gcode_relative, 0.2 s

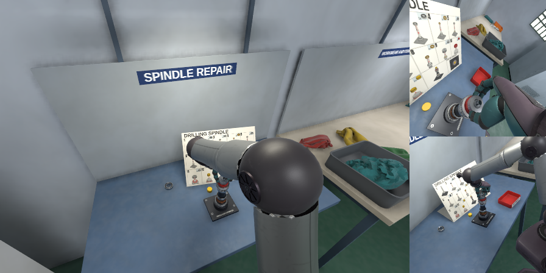R 500 121 206, 0 0 -100, 37 -93 -1, 32, tips 15 22 124, 25 69 125, 7 70 125, -10 41 56, -22 41 51. Base. Camera 29 163 765, 81 7 -58, 8 -100 0

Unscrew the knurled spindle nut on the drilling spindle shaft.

G91 G1 X0.2 Y0.5 Z0.1 A0.0 B-0.2 C22.1 S16.6
